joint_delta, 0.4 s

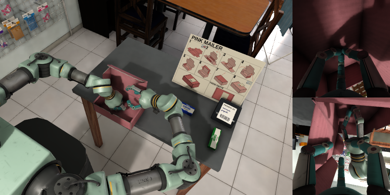R joints 68 45 -73 88 -68 57 33, 560 -85 950, 11 88 -46, -91 28 32, 54, tips 0 -32 146, 32 18 147, -32 18 147. L joints 77 15 -95 93 -143 80 81, 541 -32 816, 31 -20 -93, 91 36 22, 2, tips 0 11 146, 5 -4 145, -8 -5 146. Torso joints 342. Base. Camera 30 -412 1753, 55 26 -80, 51 -86 7

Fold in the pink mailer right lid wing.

R471576510591508479509503t500497501i500500501m500500500 L488494494487499494498530t500500500i526483510m492488505 B500500500
